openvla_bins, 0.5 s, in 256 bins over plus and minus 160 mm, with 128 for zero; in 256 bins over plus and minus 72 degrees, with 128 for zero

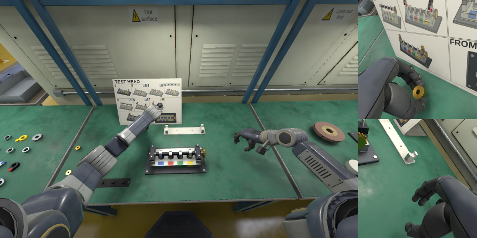R 322 134 675, 0 66 75, -52 -64 56, 40, tips 15 20 124, 24 74 125, 7 74 125, -10 40 66, -21 39 60. L -224 56 849, 0 65 76, 86 38 -33, 19, tips 15 -31 124, 24 -64 125, 6 -65 125, -10 -40 59, -21 -40 54. Base. Camera 711, 0 -66 -76

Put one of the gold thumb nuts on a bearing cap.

128 128 128 128 128 128 106 128 128 128 128 128 128 128 128 128 128 128 128 128 128 128 190 142 76 128 148 151 11 128 128 128 128 128 128 128 128 128 128 127 127 128 127 126 128 128 128
